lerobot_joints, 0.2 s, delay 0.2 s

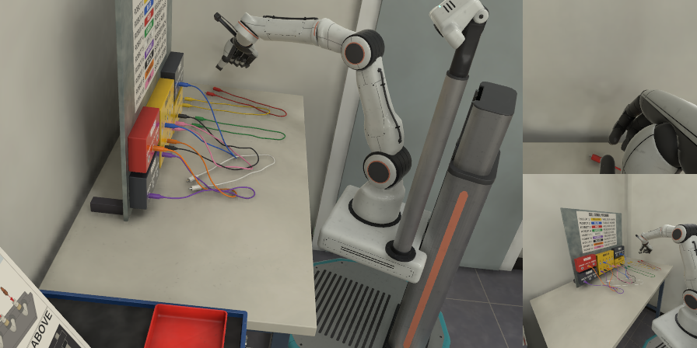R joints 12 21 82 -55 55 90, 770 -245 125, 49 3 -87, 6 -100 0, 8, tips 24 46 155, 25 88 157, 9 62 105, -14 57 93, -31 56 84. Torso joints 310. Base. Camera -102 1474 918, 30 -78 -55, -90 -42 11
{"j1.pos": 12.3, "j2.pos": 20.5, "j3.pos": 82.5, "j4.pos": -54.6, "j5.pos": 54.5, "j6.pos": 89.8, "grip.pos": 6, "thumb_x.pos": 24.2, "thumb_y.pos": 45.6, "thumb_z.pos": 154.9, "index_x.pos": 24.8, "index_y.pos": 88.2, "index_z.pos": 156.7, "middle_x.pos": 9.1, "middle_y.pos": 61.9, "middle_z.pos": 105.1, "ring_x.pos": -14.1, "ring_y.pos": 56.9, "ring_z.pos": 93.5, "little_x.pos": -30.6, "little_y.pos": 55.8, "little_z.pos": 84.4, "t1.pos": 310.2, "forward.pos": 0.0, "left.pos": 0.0, "turn_left.pos": 0.0}

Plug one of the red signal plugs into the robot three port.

{"j1.pos": 13.4, "j2.pos": 27.2, "j3.pos": 84.9, "j4.pos": -60.7, "j5.pos": 47.4, "j6.pos": 103.3, "grip.pos": 6, "thumb_x.pos": 23.7, "thumb_y.pos": 45.8, "thumb_z.pos": 154.4, "index_x.pos": 24.9, "index_y.pos": 88.4, "index_z.pos": 156.5, "middle_x.pos": 8.3, "middle_y.pos": 62.2, "middle_z.pos": 104.8, "ring_x.pos": -14.1, "ring_y.pos": 57.0, "ring_z.pos": 93.1, "little_x.pos": -30.3, "little_y.pos": 55.3, "little_z.pos": 84.1, "t1.pos": 310.3, "forward.pos": 0.0, "left.pos": 0.0, "turn_left.pos": 0.0}
